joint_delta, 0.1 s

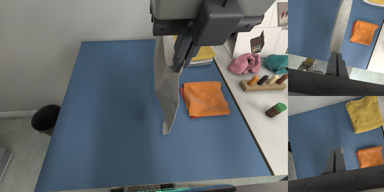R joints 111 26 -94 88 90 -86 -117, 533 -90 376, 37 0 -93, -2 -100 0, 2. L joints 127 0 -89 103 115 -85 -79, 291 -85 388, 20 0 -98, -1 -100 0, 2. Torso joints 443. Base. Head -5 55. Camera 112 -7 545, 57 -5 -82, -9 -100 0

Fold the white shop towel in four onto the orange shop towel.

R501503500503499500500502 L500495500499499501504498 B500500500
